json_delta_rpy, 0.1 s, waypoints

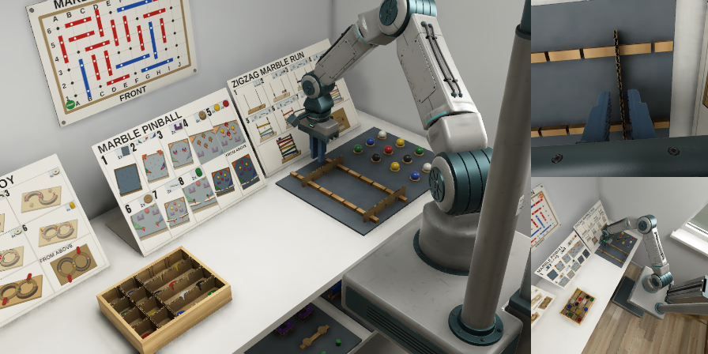R 598 -164 845, 0 1 -100, 100 0 0, 17. Base. Camera -375 842 1741, 63 -53 -57, -67 -74 -6

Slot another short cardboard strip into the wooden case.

{"arm": {"position": {"x": 0.0, "y": 0.0, "z": -30.0}, "rotation": {"roll": 0.0, "pitch": -0.2, "yaw": -0.7}}, "base": {"forward": 0.4, "left": 0.0, "turn_left": 0.1}}
